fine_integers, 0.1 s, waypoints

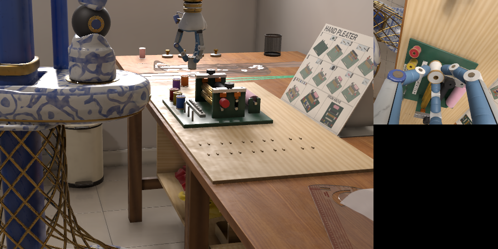R 360 187 961, 1 1 -100, 100 8 1, 23, tips 0 -20 146, 17 9 146, -17 10 146. Base. Camera 312 -1819 1338, 2 96 -29, 100 -1 2
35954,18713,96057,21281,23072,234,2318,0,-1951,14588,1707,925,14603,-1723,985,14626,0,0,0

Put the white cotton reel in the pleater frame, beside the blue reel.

34616,8141,94760,21169,23216,-16,945,0,-956,14157,423,305,14004,-322,214,13923,-3,2,1
